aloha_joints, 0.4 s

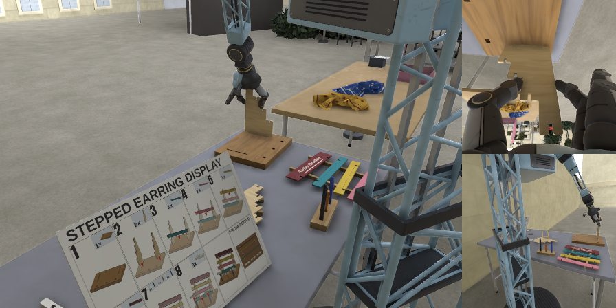R joints -24 79 -25 87 -16 7 2, 811 -37 174, 28 -37 -89, 82 58 2, 60, tips 0 -43 176, 30 107 171, 0 40 178, -30 107 171. Torso joints 919. Base. Camera -525 686 662, 81 -38 -44, -42 -91 1
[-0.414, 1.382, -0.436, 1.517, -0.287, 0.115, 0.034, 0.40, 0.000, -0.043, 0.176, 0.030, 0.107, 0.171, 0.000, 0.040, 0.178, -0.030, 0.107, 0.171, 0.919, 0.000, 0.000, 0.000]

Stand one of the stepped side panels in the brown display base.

[-0.410, 1.401, -0.435, 1.507, -0.282, 0.098, 0.039, 0.30, 0.000, -0.022, 0.171, 0.030, 0.108, 0.171, 0.000, 0.006, 0.168, -0.030, 0.108, 0.171, 0.919, 0.000, 0.000, 0.000]
